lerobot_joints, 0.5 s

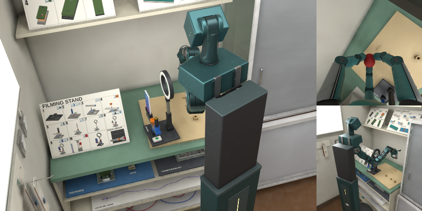R joints 34 37 98 14 -72 163, 595 -315 259, 37 -21 -90, -88 22 -41, 22, tips 0 -19 152, 17 10 152, -17 10 152. Torso joints 695. Base. Camera -764 691 1375, 66 -39 -64, -56 -83 -7
{"j1.pos": 34.4, "j2.pos": 37.2, "j3.pos": 97.7, "j4.pos": 14.1, "j5.pos": -71.5, "j6.pos": 162.7, "grip.pos": 15, "thumb_x.pos": 0.0, "thumb_y.pos": -18.8, "thumb_z.pos": 152.0, "index_x.pos": 17.3, "index_y.pos": 10.0, "index_z.pos": 151.9, "middle_x.pos": -16.9, "middle_y.pos": 9.8, "middle_z.pos": 151.8, "t1.pos": 694.7, "forward.pos": 0.0, "left.pos": 0.0, "turn_left.pos": 0.0}

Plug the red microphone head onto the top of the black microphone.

{"j1.pos": 34.4, "j2.pos": 36.9, "j3.pos": 97.7, "j4.pos": 14.1, "j5.pos": -71.1, "j6.pos": 162.6, "grip.pos": 5, "thumb_x.pos": 0.0, "thumb_y.pos": -6.6, "thumb_z.pos": 146.1, "index_x.pos": 1.4, "index_y.pos": 0.6, "index_z.pos": 143.3, "middle_x.pos": -1.2, "middle_y.pos": 0.5, "middle_z.pos": 143.3, "t1.pos": 748.4, "forward.pos": 0.0, "left.pos": 0.0, "turn_left.pos": 0.0}
